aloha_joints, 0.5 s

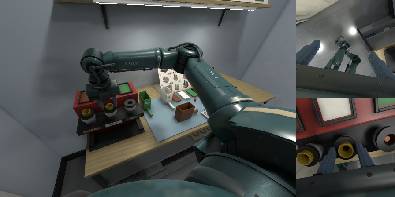R joints 102 29 -93 99 -89 90 82, 481 -92 224, 17 -3 -99, -20 -98 0, 45. L joints 148 78 -117 108 -69 114 -108, 340 400 350, 0 -1 -100, 65 -76 1, 110. Torso joints 388. Base. Head -34 38. Camera 101 -48 529, 65 -44 -62, -56 -83 0
[2.577, 1.367, -2.038, 1.893, -1.204, 1.995, -1.879, 1.00, 1.778, 0.500, -1.624, 1.728, -1.553, 1.564, 1.425, 0.41, 0.388, 0.000, 0.000, 0.000, -0.593, 0.663]

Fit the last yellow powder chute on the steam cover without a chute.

[2.575, 1.369, -2.039, 1.896, -1.206, 1.993, -1.879, 1.00, 1.856, 0.663, -1.610, 1.809, -1.501, 1.642, 1.453, 0.41, 0.389, 0.000, 0.000, 0.000, -0.591, 0.662]
